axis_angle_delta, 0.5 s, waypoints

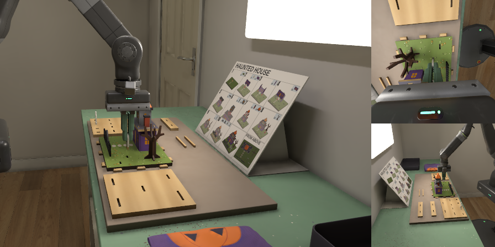R 453 -222 87, 0 0 -100, -99 17 0, 3. Base. Camera 165 -1072 366, 46 85 -26, 88 -47 4

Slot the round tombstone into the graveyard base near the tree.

position: 0.0 -0.1 -1.6; rotation: -0.96 -0.13 -0.25 0.2; gripper: 0.0
